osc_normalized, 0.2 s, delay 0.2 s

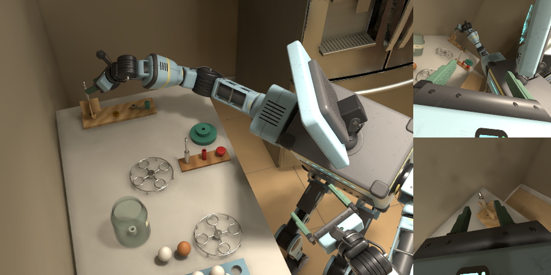R 331 -913 197, 26 -74 -62, -95 -32 -1, 53. L 409 44 368, -40 -91 -7, -86 35 36, 110. Base. Camera 1109 263 1372, -52 -42 -74, -62 79 -1

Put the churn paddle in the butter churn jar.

[0.029, -0.089, -0.080, 0.000, 0.000, 0.000, 0.33, 0.000, 0.000, 0.000, 0.000, 0.000, 0.000, -1.00, 0.000, 0.000, 0.000]
